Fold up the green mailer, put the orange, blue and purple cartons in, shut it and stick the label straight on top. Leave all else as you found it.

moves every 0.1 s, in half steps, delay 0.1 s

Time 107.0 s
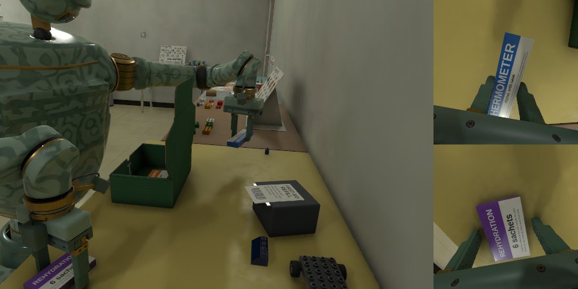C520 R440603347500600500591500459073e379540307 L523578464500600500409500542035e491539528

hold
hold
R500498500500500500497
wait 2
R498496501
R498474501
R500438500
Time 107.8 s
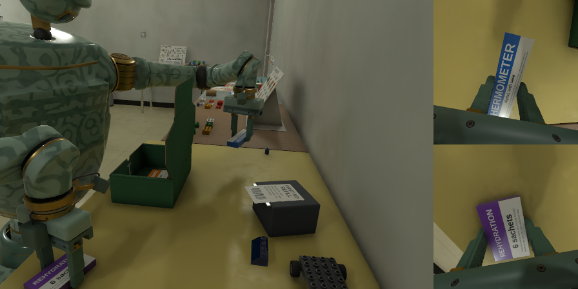C520 R440602347500600500591500459057e380540307 L523578464500600500409500542035e491539528

R500416500
R500408500
R498430501
R498464501
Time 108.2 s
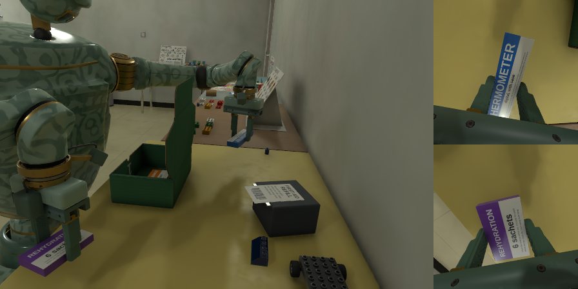C520 R440587347500600500591500459057e379531307 L523578464500600500409500542035e491539528

hold
R500500500
hold
hold
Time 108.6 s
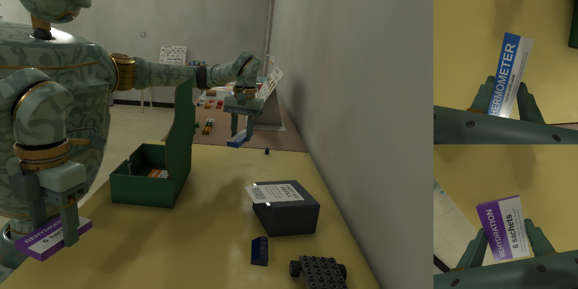C520 R440583347500600500591500460057e379529307 L523578464499600500409500542035e491539528

hold
R498490501e497490502 L498490501e498490501
R498476501499500498500e494476505 L498474501e496474501
R497460500e492462509 L497460502499500498500e493458500
R496452501e490454510 L496450501e492450499
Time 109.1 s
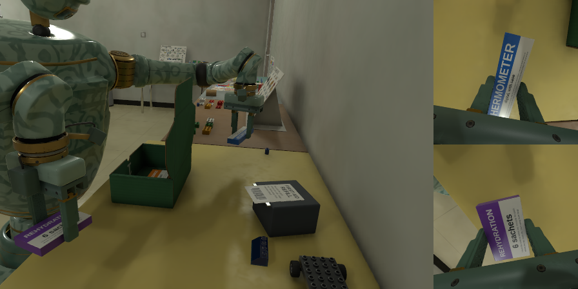C520 R440579347500600499591499460057e379526307 L523575464500600500409500542035e491536528

R498444501e491448512 L497442500e492446496
R498446501e493450510 L498446501e492448496
R500454500e493454510 L498454501e493452498
R500458500e493458510 L500458500e493456498
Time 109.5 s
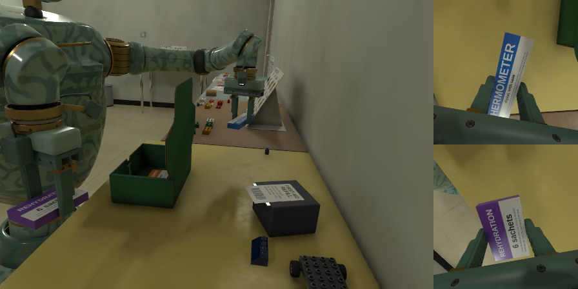C520 R439568347500600500591499460057e377516310 L522563465500600500409500542035e489525528

R500458500e493458510 L500458500e492456496
R498456501e493454510 L498456501e492452496
R498454501e493454510 L498454501e492452496
R500454500e493454510 L500452500e492450496
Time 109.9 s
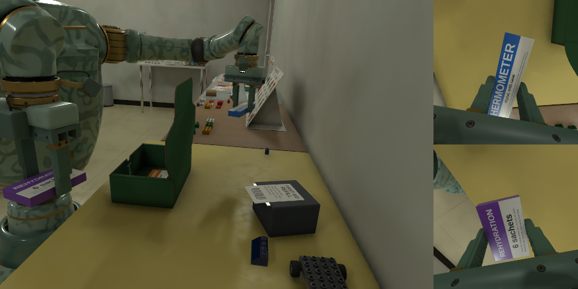C520 R439559347500600500591499459057e376506312 L522554465500600500409500542035e487515527

R500454500e494454509 L500454500e492450496
R500458500e494454509 L500458500e494452495
R500466500e496462508 L500468500e494458495
R500478500e498472507 L500478500e495468496
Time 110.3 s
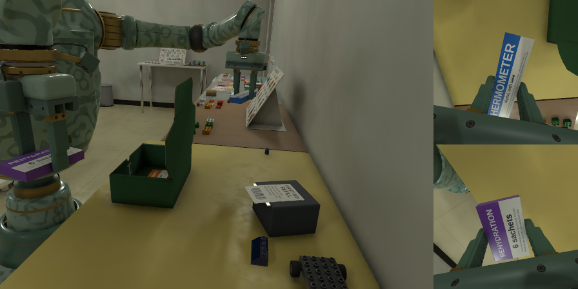C520 R440550347500600500591499459057e375497314 L522545465500600500409500542035e486505526

L500492500
hold
R500500500
L500496500500500500500
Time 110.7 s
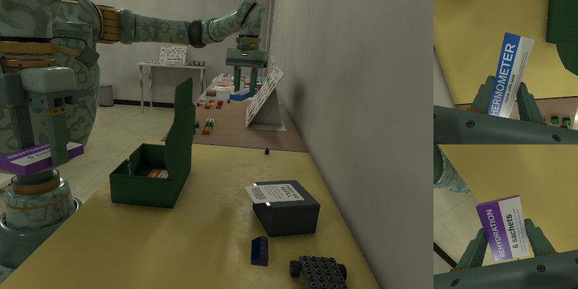C520 R440548347500600500591500460057e375493315 L523544464500600500409500542035e485501526

hold
B499500501
B495499510
B488497525
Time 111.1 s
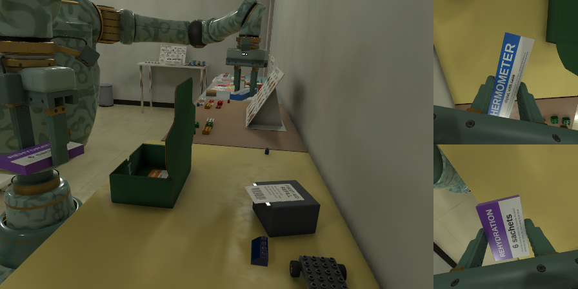C520 R440548347500600500592500460057e375493315 L522544465500600500409500542035e485501526

R497496502500500500500 B481495541
B474493554
B470492564
B467491570
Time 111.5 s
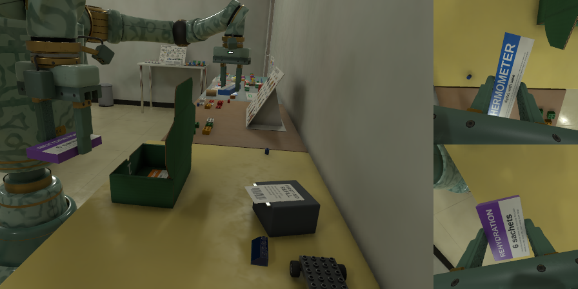C520 R444548360500600500596500472057e382493318 L511544487500600500404500529035e469501540

B467490570
B468491568
B472492559
B477494548
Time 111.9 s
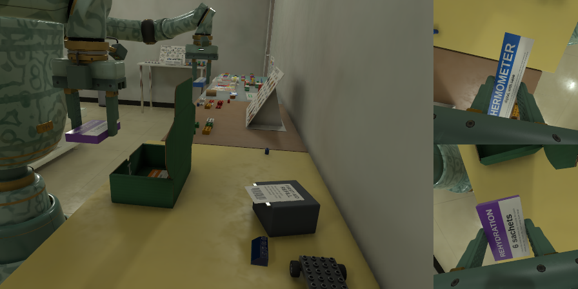C520 R447548380500600500600500492057e395493327 L486544518500600500400500509035e434501562

B484496534
B492498517
hold
L502500499501500502500
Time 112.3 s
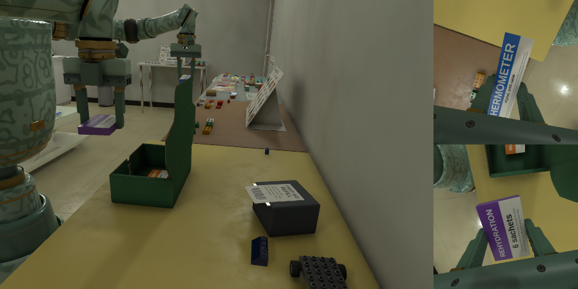C520 R446548389500600500600500501057e400493332 L474544530500600499400500501035e415501570

hold
hold
L484516449500502500500
L475536396500504500500
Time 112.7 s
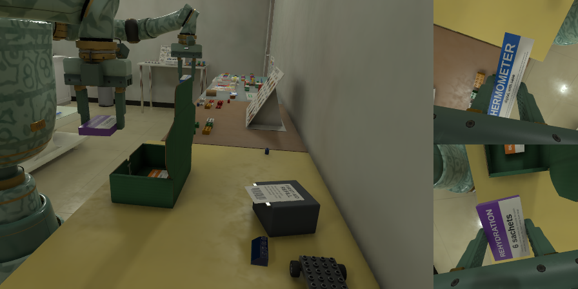C520 R447548388500600500600500500057e400493332 L474544529500600500400500501035e415501570

L471544372502506499500
L471542374500504500500
L471544374500504500500
L473542378500504500500
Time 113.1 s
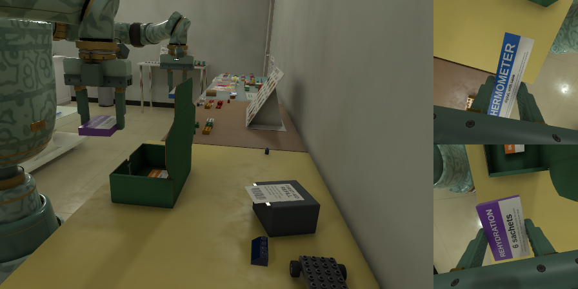C520 R447548388500600500600500500057e400493332 L467553502500600500400500505035e423505561

L479540378499504498500
L484538382499504498500
L488536387
L490536390498504501500
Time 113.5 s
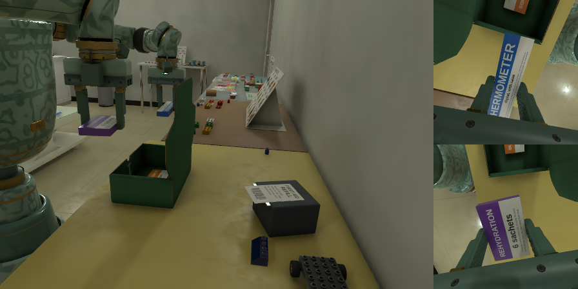C520 R447548388500600500600500500057e400493332 L463562477500600501400500508035e432509545

L497534392
L499534396499502498500e518530404
L499532396499502498500
L500532397499504498500
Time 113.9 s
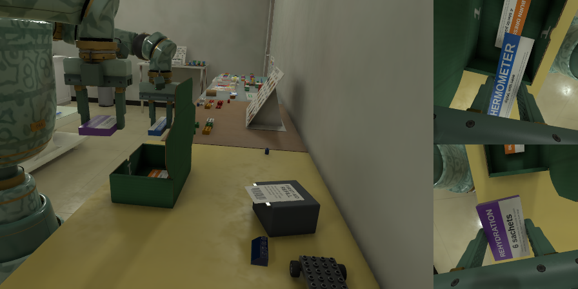C520 R447548388500600500600500500057e400493332 L461570454499600500400499510035e438514525

L500532400
L501528412499502498500
L500516447
L500504483
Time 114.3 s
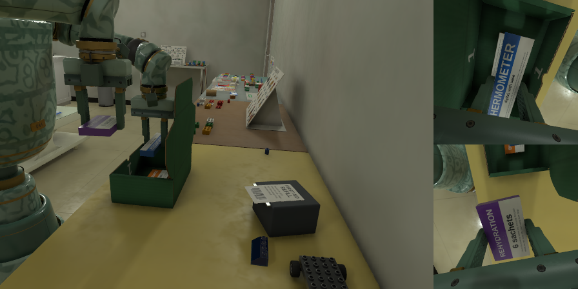C520 R447548388500600500600500500057e400493332 L461576434499600500401499512035e437518504

hold
L501498502
L501504502
L500536500
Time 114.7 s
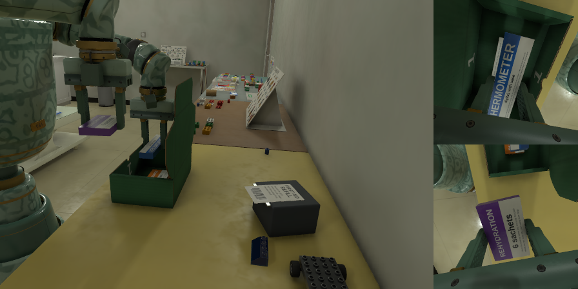C520 R447548388500600500600500500057e400493332 L461577434500600500401500512035e437519502

L498570501
L497586502
L498580501
L498558501
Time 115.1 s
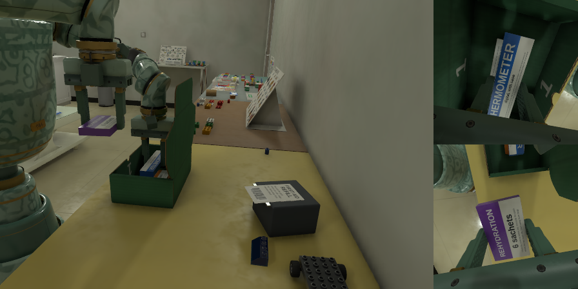C520 R447548388500600500600500500057e400493332 L461591434500600500401500512035e435526501

L498534501
L498514501
hold
hold
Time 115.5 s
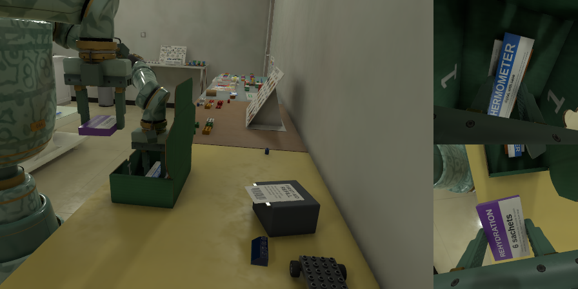C520 R447548388500600500600500500057e400493332 L461598434500600500401500512035e432531500

L500498500
L500496500500500500515
L500488500
L500470500
L498426501
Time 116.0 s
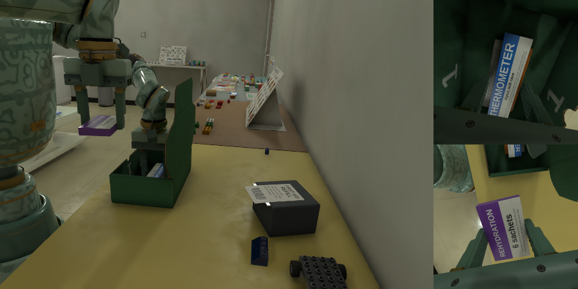C520 R447548388500600500600500500057e400493332 L461597434500600500401500512050e433530500

L498384507
L497380530493500500500
R499502506 L498394557484500502500
R510516533500502500500 L496408585476500505500
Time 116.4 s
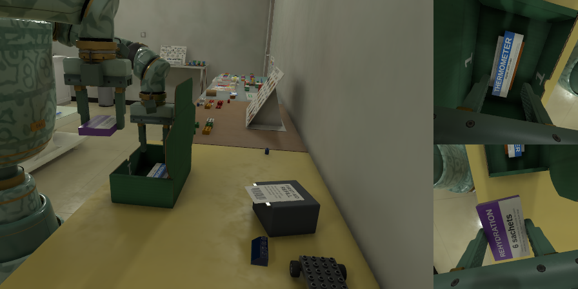C520 R447548388500600500600500500057e400493332 L461577436501600498401501512050e437520506

R518532561500504500500 L494414602472500503500
R524540575500506500500 L494418609471500504500
R525542576499506498500 L494418609471500504500
R524542575499506498500 L494418605471502504500
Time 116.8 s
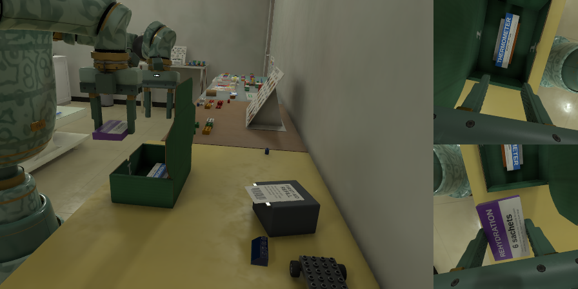C520 R450554399500600500600500498057e408496340 L461559456499598479401501511050e435515535

R524542575500506500500 L494426595474502505500
R525542576502506499500 L496454561485500504500
R524542575 L498484521494500502500
R524542572500504497500
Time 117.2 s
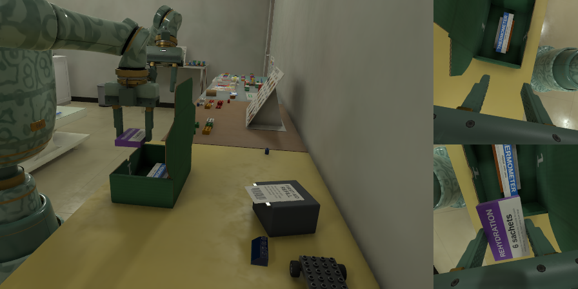C520 R456563415500600500600500493057e417501353 L460545475496593462401501512050e426511555

R525542574500506497500
R522542576500506500500
R522536569500506500500
R512522543 L498500501
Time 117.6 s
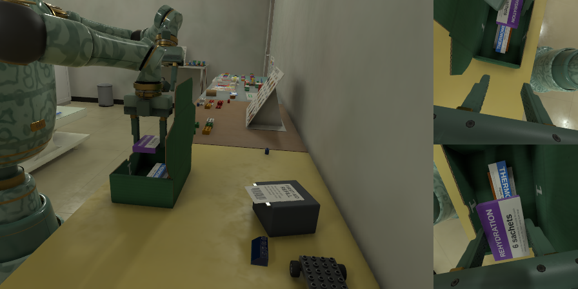C520 R461572430499600500599500490057e424507369 L460544475496592462401500512050e426512556

hold
R500500500
hold
R500504500
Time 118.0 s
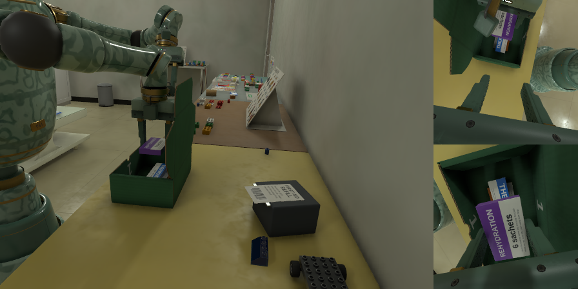C520 R463576436500600500599500488057e425509375 L460544475496592462401500512050e426512556

R500530500
R497560500
R494570499
R496562501
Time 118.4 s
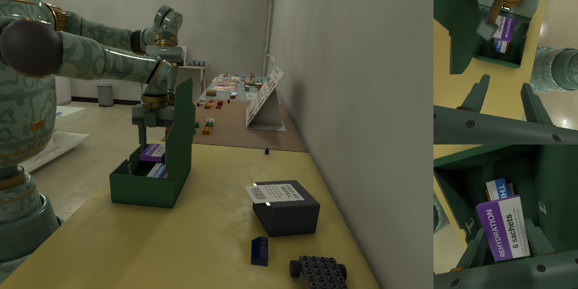C520 R463582436499600500599500488057e424513376 L460544475496592462401500512050e426512556

R497542500
R499526498500500497500
R499512498
hold
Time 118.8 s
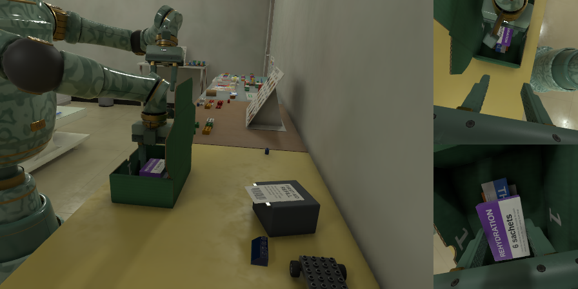C520 R462592436500600500599500488057e423520377 L460544475496592462401500512050e426512556

hold
R500490500500500500512
R500474500
R499432498
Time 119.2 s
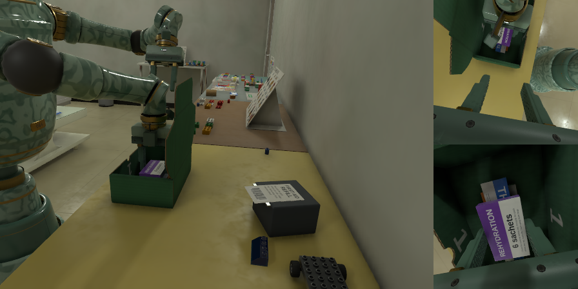C520 R462592436501600500599500488069e423520377 L460544475496592462401500512050e426512556

R497394492
R490388467503500500500
R483402438506500501500
R478414414507500502500
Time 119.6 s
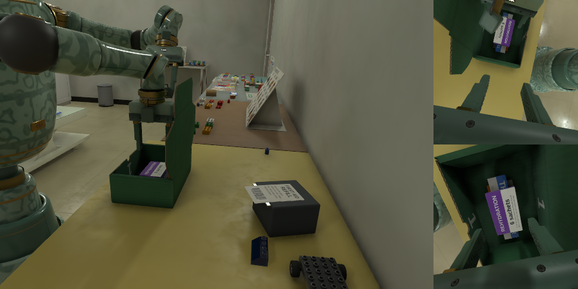C520 R461574433501600501599499488069e424509371 L460544475496592462401500512050e426512556

R474416402508500501500
R472416399507500500500
R473418400507500500500
R475424406507500502500
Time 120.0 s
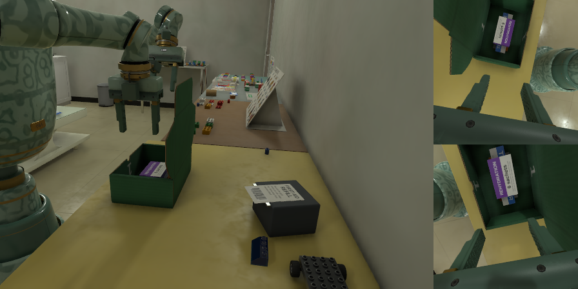C520 R456557414502600506599499488069e415499350 L460544475496592462401500512050e426512556

R477436420507500502500
R487460452
R494484482
hold
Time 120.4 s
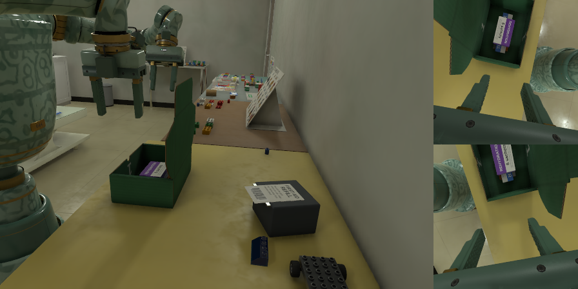C520 R452544398502599511599499488069e404493336 L460544475496592462401500512050e426512556

hold
hold
hold
hold
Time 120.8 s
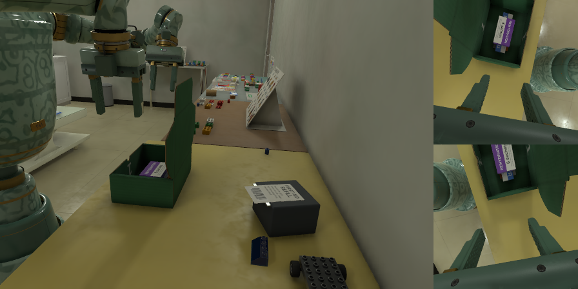C520 R452543398501599511599500488069e404493336 L460544475496592462401500512050e426512556

hold
R499500498
hold
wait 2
R550494493504502499475 L546506511480498503494
